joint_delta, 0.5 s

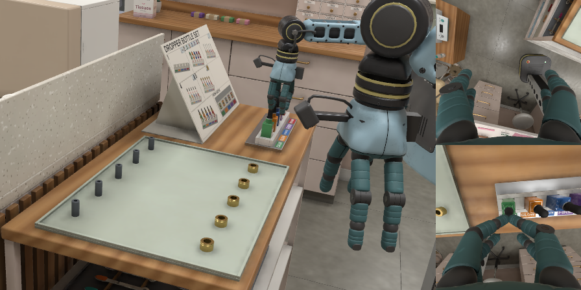R joints 89 119 -92 120 -91 86 -65, 271 -511 988, 2 -1 -100, -40 -92 0, 0, tips 19 -6 130, 19 8 130, -19 23 131, -19 -23 131. L joints 157 86 -129 112 -75 115 -62, 355 408 1161, 0 0 -100, 0 -100 0, 112, tips 19 66 131, 19 -66 131, -19 -66 131, -19 66 131. Torso joints 730. Base. Camera 585 973 1459, -10 -92 -38, -99 6 10

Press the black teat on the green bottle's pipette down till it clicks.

R505485529487518539501500t501499502i500495500m500500500r500500501 L501499501498502502499500 T498 B500500500
